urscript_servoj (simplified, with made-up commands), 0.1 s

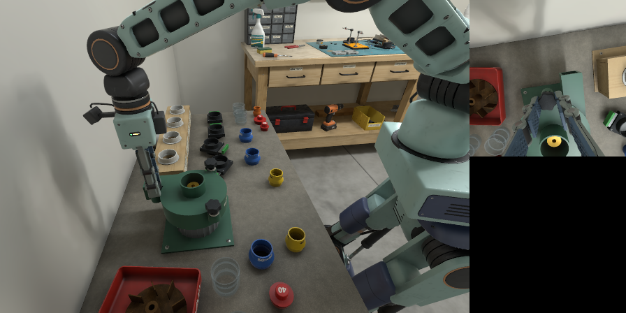R joints -36 55 -37 67 32 67 154, 629 181 145, 0 0 -100, 43 -90 0, 29. Torso joints 376. Base. Camera 356 551 505, 18 -80 -57, -98 -21 -2
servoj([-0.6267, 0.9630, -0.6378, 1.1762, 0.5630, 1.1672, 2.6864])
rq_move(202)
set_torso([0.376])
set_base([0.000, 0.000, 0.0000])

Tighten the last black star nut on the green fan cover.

servoj([-0.6417, 0.9833, -0.6816, 1.1614, 0.6064, 1.1969, 2.9286])
rq_move(255)
set_base([0.000, 0.000, -0.0001])
